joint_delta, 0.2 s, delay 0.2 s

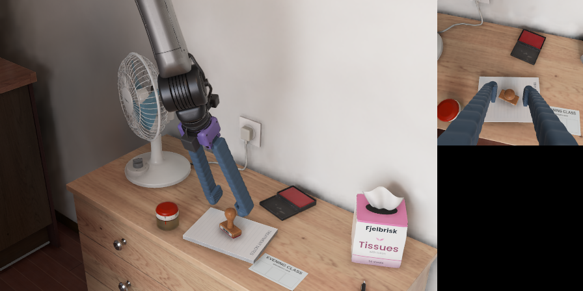R joints 96 45 120 -77 -17 38, 69 -724 921, 25 -34 -91, -82 -58 -1, 66. Torso joints 306. Camera -1059 -300 1748, 83 -29 -48, -33 -94 0

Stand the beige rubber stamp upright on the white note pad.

R513434515308499687500
